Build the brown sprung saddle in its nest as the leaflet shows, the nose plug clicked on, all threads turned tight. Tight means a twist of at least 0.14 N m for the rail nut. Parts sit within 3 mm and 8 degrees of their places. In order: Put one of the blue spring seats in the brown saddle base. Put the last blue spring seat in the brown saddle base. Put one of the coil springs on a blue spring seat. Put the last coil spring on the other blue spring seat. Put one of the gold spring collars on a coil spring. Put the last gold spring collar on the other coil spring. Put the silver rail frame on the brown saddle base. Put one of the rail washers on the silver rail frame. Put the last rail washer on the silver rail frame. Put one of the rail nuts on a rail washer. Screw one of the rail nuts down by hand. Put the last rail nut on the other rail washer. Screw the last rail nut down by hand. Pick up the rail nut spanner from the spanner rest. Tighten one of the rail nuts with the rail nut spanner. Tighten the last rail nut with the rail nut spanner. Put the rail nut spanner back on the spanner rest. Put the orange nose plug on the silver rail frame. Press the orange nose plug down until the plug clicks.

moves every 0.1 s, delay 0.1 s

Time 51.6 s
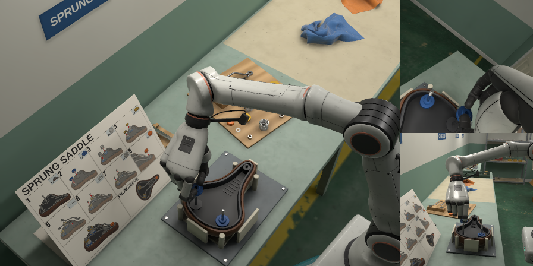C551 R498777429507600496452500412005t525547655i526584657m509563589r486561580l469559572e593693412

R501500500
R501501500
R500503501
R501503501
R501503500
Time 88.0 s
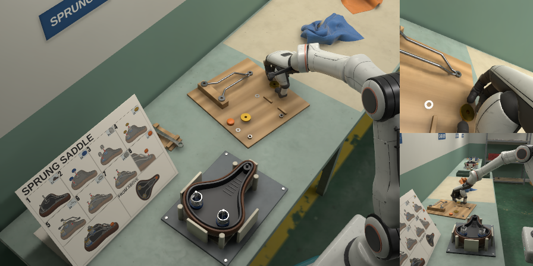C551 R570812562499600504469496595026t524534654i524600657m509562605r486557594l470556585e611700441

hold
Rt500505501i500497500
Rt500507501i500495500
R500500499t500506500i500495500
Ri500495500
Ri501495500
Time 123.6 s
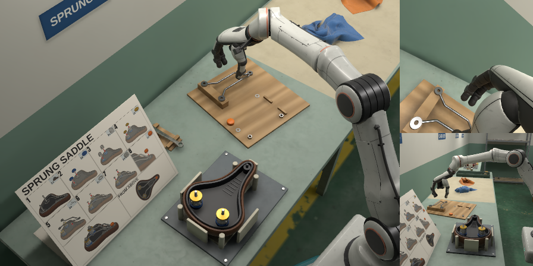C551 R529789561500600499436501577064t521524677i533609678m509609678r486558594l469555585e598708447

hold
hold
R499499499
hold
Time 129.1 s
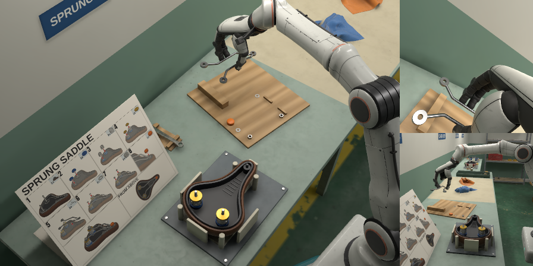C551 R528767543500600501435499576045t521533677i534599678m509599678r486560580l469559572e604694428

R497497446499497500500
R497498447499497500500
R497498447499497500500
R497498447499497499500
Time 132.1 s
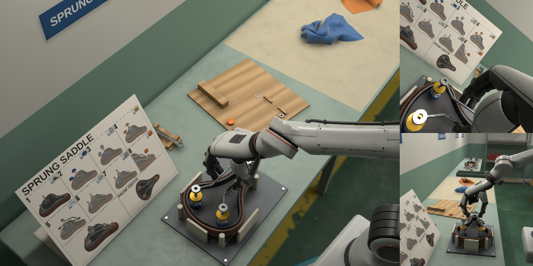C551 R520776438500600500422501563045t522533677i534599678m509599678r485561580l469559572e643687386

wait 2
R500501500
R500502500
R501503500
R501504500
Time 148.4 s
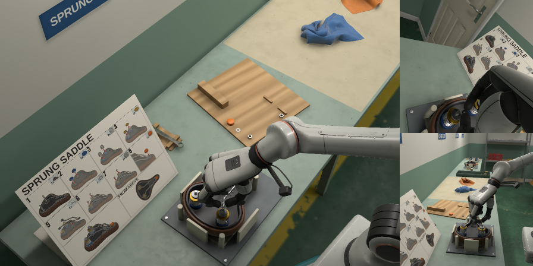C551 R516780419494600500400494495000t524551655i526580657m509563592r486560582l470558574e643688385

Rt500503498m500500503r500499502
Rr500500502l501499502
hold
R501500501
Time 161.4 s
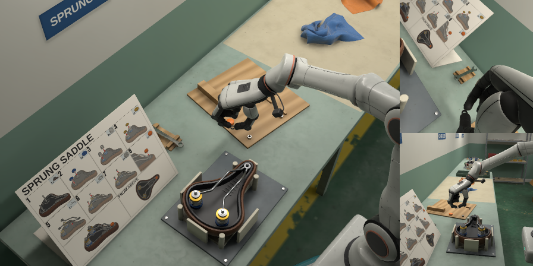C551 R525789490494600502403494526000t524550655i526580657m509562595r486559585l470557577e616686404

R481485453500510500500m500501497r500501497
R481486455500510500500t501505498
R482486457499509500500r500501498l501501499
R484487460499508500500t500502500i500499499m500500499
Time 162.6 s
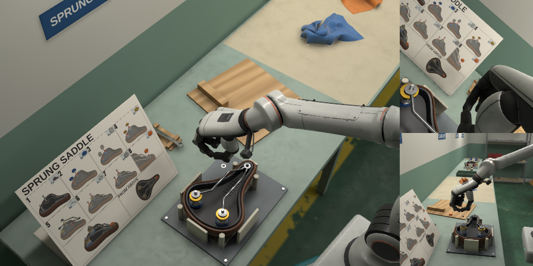C551 R511779459495600503412494547000t525556655i526574657m509562603r486557591l470556583e628685391

R504501508500494500500t500497499i500504499m500499501r500500501l501500501
R506502512500490500500t500492500i499510500m499500503r500500503l500500503
R507502512499487500500t500491500i499512500m499500503
R507501512499485501500m499500503r500500503l500500502
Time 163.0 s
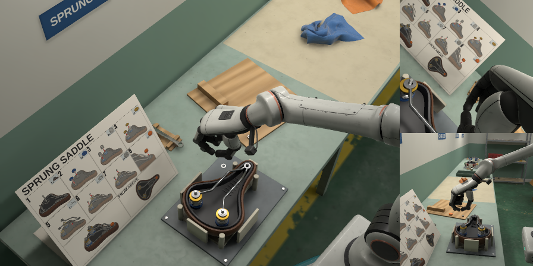C551 R513780462495600503407494537000t525551654i526581657m508562602r486557592l470555583e625685392

R507501512500483501500m500500503
R507503512500482500500
R506505512500482500500
R506506511499483500500
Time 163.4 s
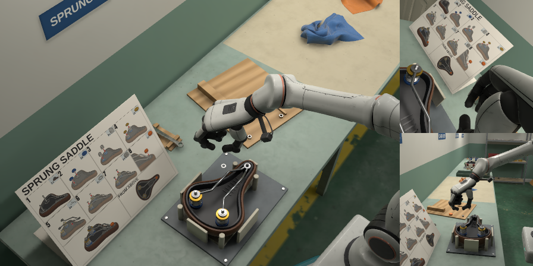C551 R516781468494600501401494512006t524547654i526587657m508562605r486557594l470555584e620685398

R506507509499483500500i499500500
R505509508500483500500
R505511507500483500500
R505514506499485500500
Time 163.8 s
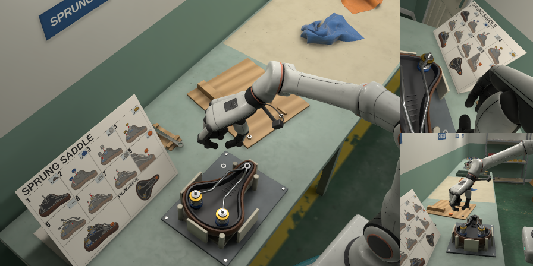C551 R518785471494600500401494486006t524547654i525587657m508562605r486557594l470555584e613687407

R505520504499490500500i501500500
R504524502500495500500
R503522500
R502515500
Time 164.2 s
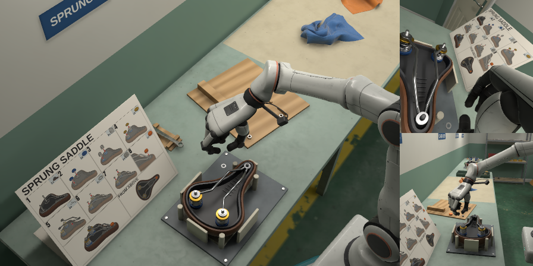C551 R519793473494600498404494473007t524547654i526587657m508562606r486557594l470555584e610688412

R502506500i499500499
hold
Ri499500500
hold
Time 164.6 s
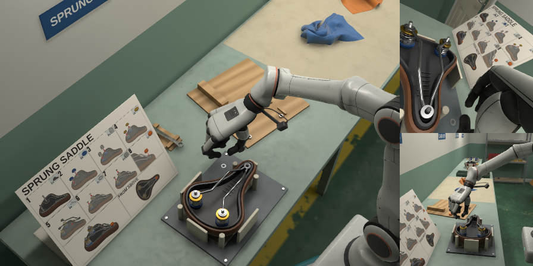C551 R520797473494600498404494473007t524547654i525587656m508562606r486557594l470555584e609689413

R501502500
R501507500
R501513500
R501518500
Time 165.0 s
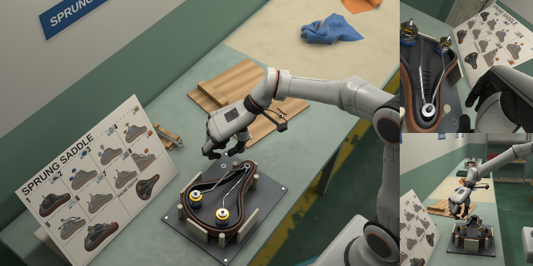C551 R520800473494600498404494473007t524547654i525587657m508562606r486557594l470555584e608689415

R501522501
R501523500500500500500
R501520500
R501513499
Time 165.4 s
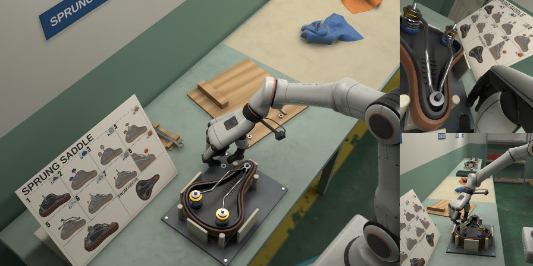C551 R520809473495600498404494473007t524547654i525587657m508562606r486557594l470555584e606690418

R501507500
R501502500
Ri501500500
hold
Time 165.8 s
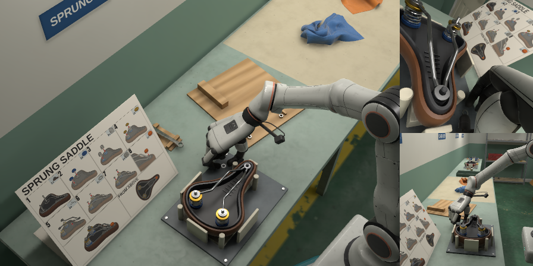C551 R520812473494600498404494473007t524547654i526588657m508562606r486557594l470555584e605691420

hold
Ri499499500
R501500499
hold
R500501500
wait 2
Rt500501501i500498500
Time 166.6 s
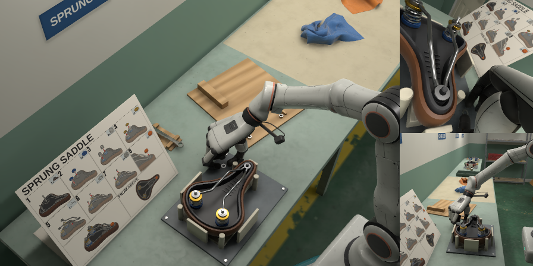C551 R520812473494600498404494473006t525547654i525587657m508562605r486557594l470555584e604691420

Rt500504501i501495500
hold
Rt499504500i500495500
R501500499t500503500i500495500
Ri500495500
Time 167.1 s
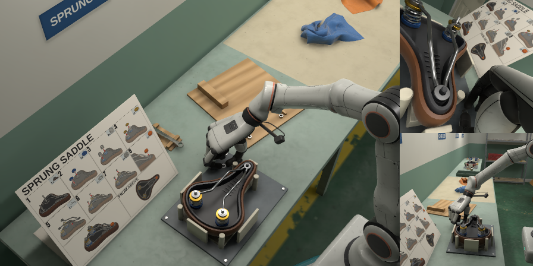C551 R520812473494600498404494473000t524551655i526581657m508561605r486557594l470555584e605691420

Rt500499500i500499500
Rt500501498i500497498m500500498r500500498l500500499
Rt501503498i501496497m501500495r500500496l501500496
Rr500500496
Rt501504499m500500495r500500496l501501496
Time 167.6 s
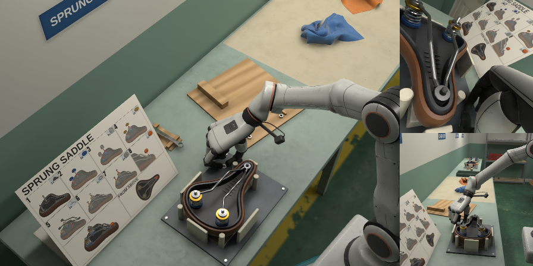C551 R520812473494600498404494473000t524551654i526580657m509562603r486557592l470556583e605691420

Rt500504499m500500495r499500496l501501496
Rr499500496
Rm500500496r500501496l500501497
R501498500m500500496r500501496l500501497
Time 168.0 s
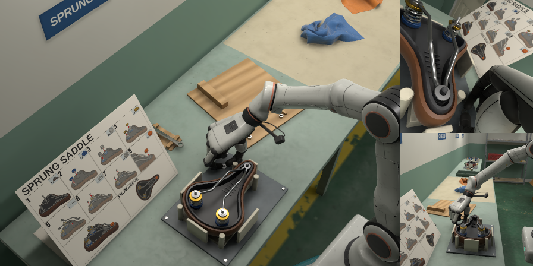C551 R520812473494600498404494473000t524551654i526580657m509562597r486557587l470557578e605691420

R501494500
R500487500t500503499i500497499m500501498r499502498l500501499
R500481500m500501501r499502500l500500501
R501474500m500501502r500501502
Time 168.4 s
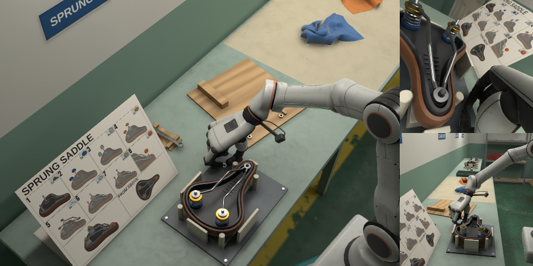C551 R520809473494600498404494473000t524551655i526580657m509562592r486558583l469558575e606690417

R501470499m500500503l501499502
R501470499r500500502
R501473500
R501480500
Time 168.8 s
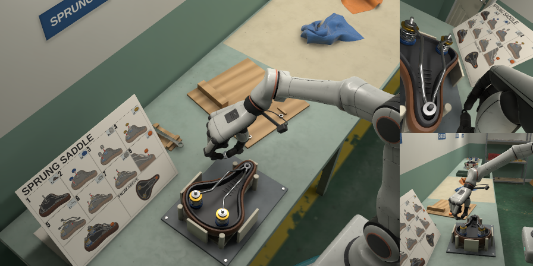C551 R520796473494600499404494473000t524551655i526580657m509562595r486559585l470557577e610688413

R500487500
R500492500
hold
hold
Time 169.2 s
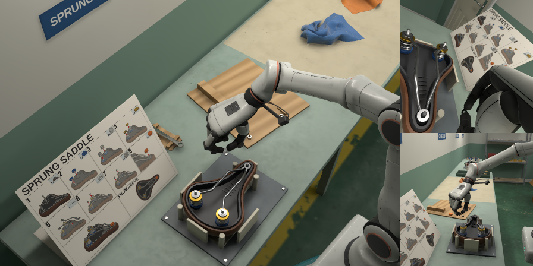C551 R520791473494600499404494473000t524551655i526580657m509562595r486559585l470557577e610688412

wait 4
R501500500
hold
hold
R501499500
R501496500
R501490500
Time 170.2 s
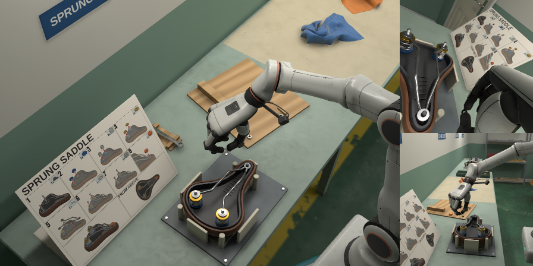C551 R520792474494600498404494473000t524551655i526580657m509562595r486559585l470557577e610688412

R501482499
R500473499
R499467498500502500500
R497465492500506500500
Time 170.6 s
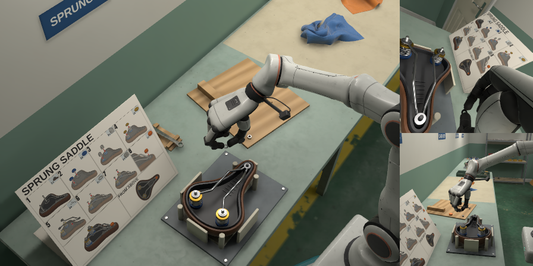C551 R520784474494600499404494473000t524551655i526580657m509562595r486559585l470557577e612687410

R495469486500510499500
R492478480500514500500
R490488477500517500500m500500501
R490495475500517500500t501503498
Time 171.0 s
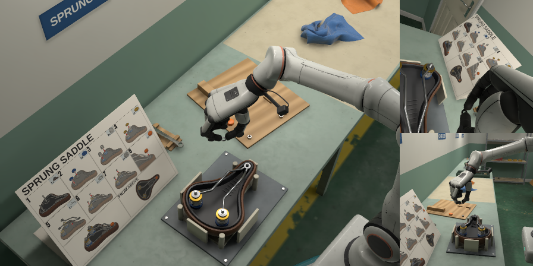C551 R517771467494600499401494491000t524551655i526580657m509562595r486559585l470557577e620685398

R489498474500517500500t501504498i501496499m500500499r500500499l500500499
R489500474500518500500i501496498m500501498r500501498l500501498
R489500475501517500500m500501497r500501497
R489500476501516501500
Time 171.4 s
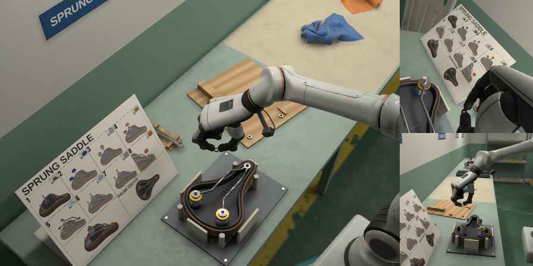C551 R512771457495600500401495514000t525551654i526580657m509562595r486559584l469557576e626685392

R490500477500516501500t500504498m500500498l501500499
R491500478500515500500
R491500479500514500500
R490501479500514501500
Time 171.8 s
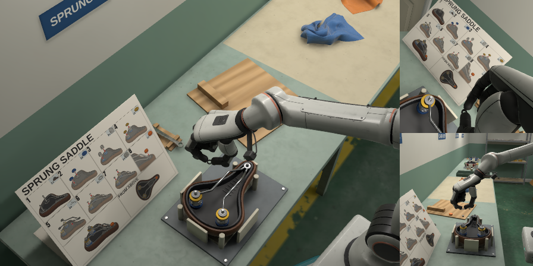C551 R508771447495600502407495537000t524551654i526580657m509563592r486560582l469558575e631686389

R490503479500514501500
R490505479501513500500
R490512481501509500500r499501499l500501499
R492517484500505500500
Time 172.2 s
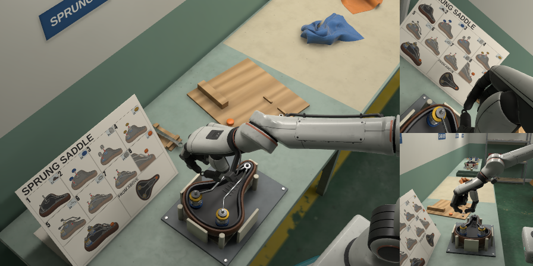C551 R502773437495600504418494556000t524551654i526580657m509563592r486560582l470558574e631685391

R497517491
R500511498
hold
R501501501t500503499i500497499m500500501r500500501l501499501
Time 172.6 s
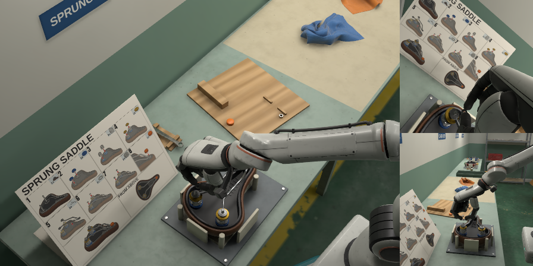C551 R500779433496600504419494559000t524551654i526580657m509563592r485560582l469559574e629685392

Rm500500502r500499502l501499502
Rm500499503r500499503l501499503
Rm500499503
Rl501499502
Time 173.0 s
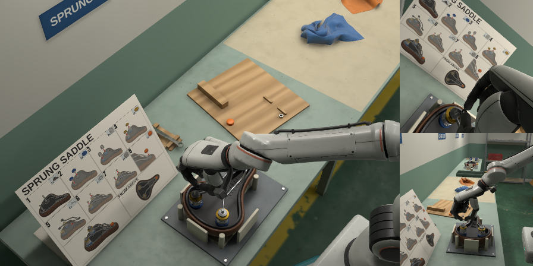C551 R500779433496600503419494559000t524551655i526581657m509562594r486559584l469558576e629685392

hold
R500499501
hold
hold
hold
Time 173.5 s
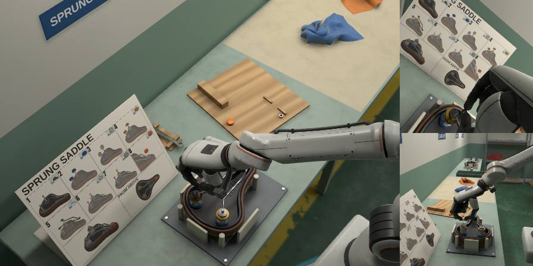C551 R500779433496600503419494559000t524551655i526581658m509562595r486559585l470557577e629685392

hold
R500499498
R498499496
R498499495
R498500495
R498500496
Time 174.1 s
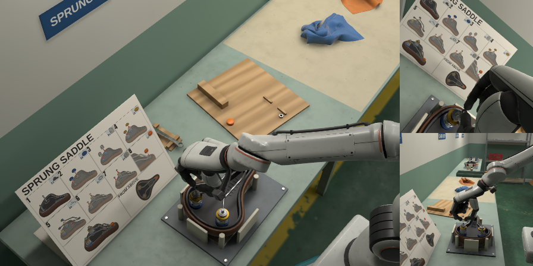C551 R499779432496600503419494559000t524551655i526581658m509562595r486559585l470557577e628685392

R499501498
R500503499
R501504500
R501504500
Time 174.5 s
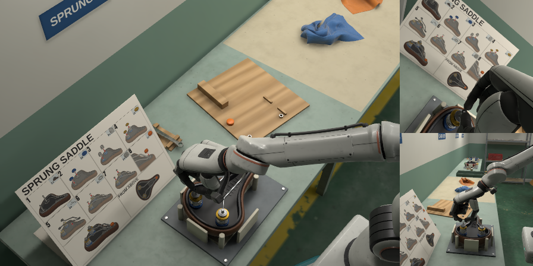C551 R498780431496600503419495559000t524551655i526581658m509562595r486559585l470557577e627685393

R501504500
R501504500
R501504501
R501504501
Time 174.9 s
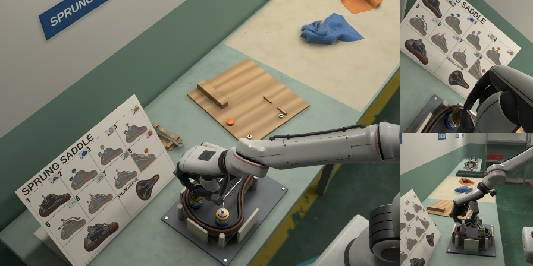C551 R498782430496600503419495559000t524551655i526581658m509562595r486559585l470557577e627685393

R501504500
R501503500
R501502500
hold
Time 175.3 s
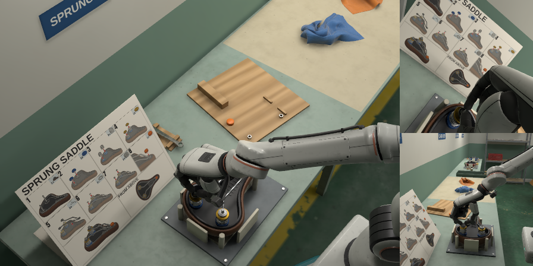C551 R499784431496600503419495559000t524551654i526580657m509562595r486559585l470557577e626685393

hold
hold
Rt500501500i500498499
Rt500499500i500499500
Ri500501500
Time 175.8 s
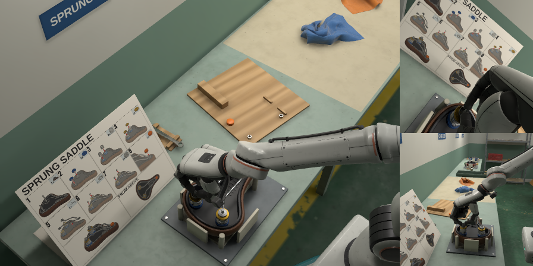C551 R499784431496600503419495559000t524551655i526580657m509562595r486559585l470557577e626685393

Rt500498500i500502500
Rt500497500i500503500
Rt500496500i499506500m500500503r500500503l500500502
Ri499505499m500498505
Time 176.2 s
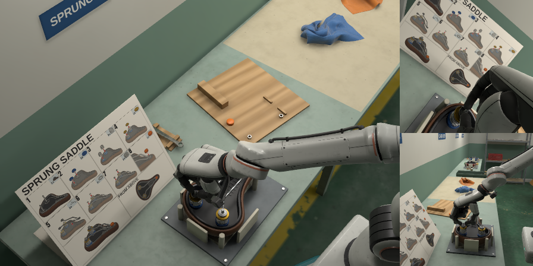C551 R499784431496600503419495559002t524549655i526583658m509562596r486559585l470557578e626685393

Rm500498505r500501504l500500502
Ri500500499m500499504r500500503l500500502
Rm500500503r500500503l500500502
Rl500500502
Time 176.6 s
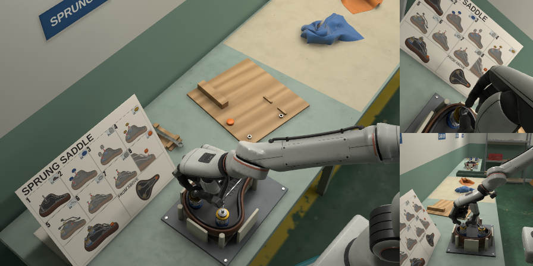C551 R499784431496600503419495559006t524546655i525587656m509560602r486559590l469557581e626685393

Rm499501502r500499502l501500502
Rm499501502
Rm500501502r500499502l501499502
Rm500501502r500499502
R501494501i500501500
R501487501i500501500
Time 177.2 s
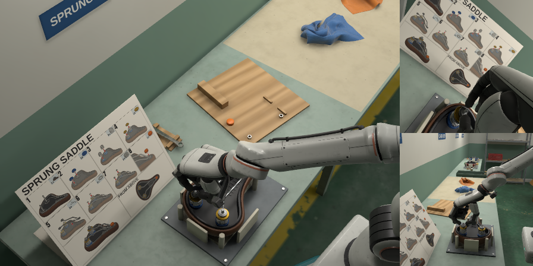C551 R499784431496600503419495559006t524546655i525587656m509561605r486558594l470556584e626685393

R504477504i500499500
R509470511i500499500
R517473522
R526488533
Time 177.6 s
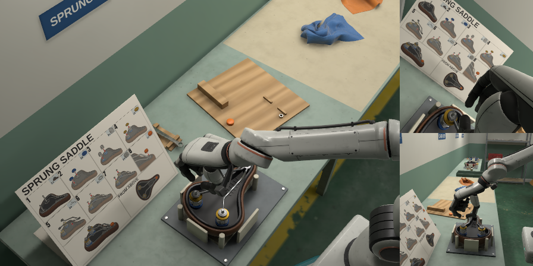C551 R501774434495600504419494558007t524546655i525587657m509561605r486557594l470556584e630685392

R532501540
R533508543
R532509542500500500500
R533509541500499499500
